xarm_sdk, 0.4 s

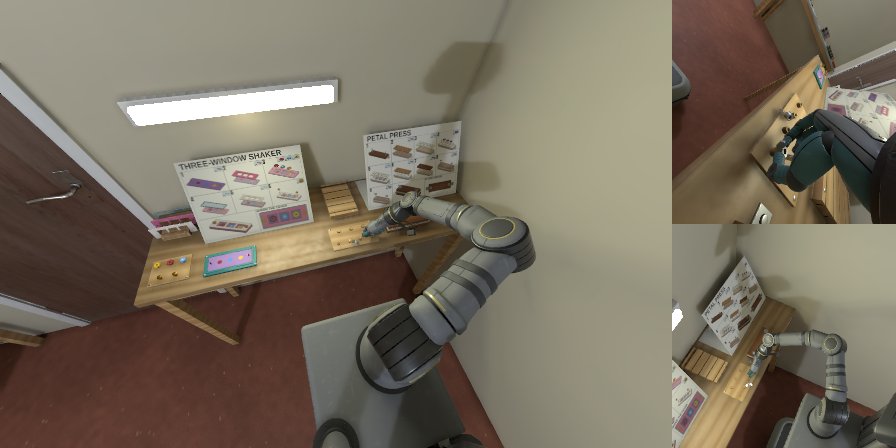R 459 -124 835, 26 0 -97, 1 100 0, 3, tips 15 27 90, 16 49 91, 5 37 59. Base. Camera 12 138 1543, 59 -16 -79, -26 -96 0
arm.set_servo_cartesian([458.6, -123.8, 834.5, 179.8, 15.0, 179.6])
arm.set_gripper_position(34)
arm.move_thumb(15.1, 26.8, 89.9)
arm.move_index(15.7, 48.6, 91.2)
arm.move_middle(5.3, 36.6, 59.0)
base.move(0.0, 0.0, 0.0)

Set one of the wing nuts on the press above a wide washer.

arm.set_servo_cartesian([458.8, -123.2, 842.4, 179.8, 15.0, 179.6])
arm.set_gripper_position(3)
arm.move_thumb(14.7, 30.7, 89.1)
arm.move_index(15.8, 45.3, 90.7)
arm.move_middle(5.3, 36.7, 54.4)
base.move(0.0, -0.1, 0.0)
